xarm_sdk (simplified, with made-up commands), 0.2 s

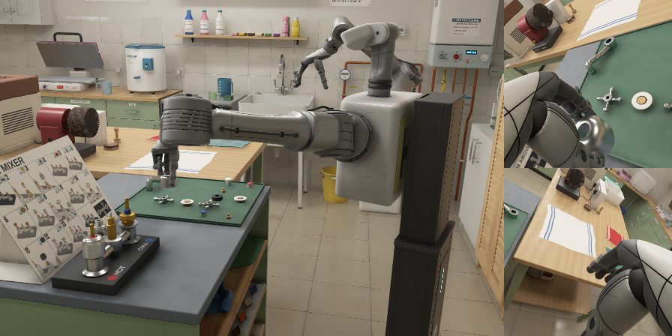R 446 -401 1237, 0 0 -100, 100 0 0, 104, tips 9 -10 133, 25 112 135, 7 113 135, -11 113 131. L 616 250 998, 1 -1 -100, -89 46 -1, 43, tips 14 -21 134, 26 -80 135, 7 -80 135, -11 -47 60. Base. Camera -352 1361 1464, 49 -82 -28, -86 -52 2
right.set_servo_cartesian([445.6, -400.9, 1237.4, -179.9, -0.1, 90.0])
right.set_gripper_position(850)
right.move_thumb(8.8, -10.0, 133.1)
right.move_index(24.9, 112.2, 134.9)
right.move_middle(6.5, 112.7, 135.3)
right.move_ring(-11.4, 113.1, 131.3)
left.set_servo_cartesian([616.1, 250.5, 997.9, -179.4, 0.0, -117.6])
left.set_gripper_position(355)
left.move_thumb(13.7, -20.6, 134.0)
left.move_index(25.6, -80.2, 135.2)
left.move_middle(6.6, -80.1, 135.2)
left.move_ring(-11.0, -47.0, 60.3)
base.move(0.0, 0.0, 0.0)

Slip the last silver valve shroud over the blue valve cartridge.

right.set_servo_cartesian([445.5, -400.7, 1237.6, -179.9, 0.0, 90.0])
left.set_servo_cartesian([603.6, 300.9, 1011.2, -179.9, 0.0, -111.6])
left.set_gripper_position(233)
left.move_thumb(15.5, -41.9, 129.4)
left.move_index(24.5, -69.1, 133.3)
left.move_middle(6.3, -70.0, 132.2)
base.move(0.0, 0.1, 0.0)
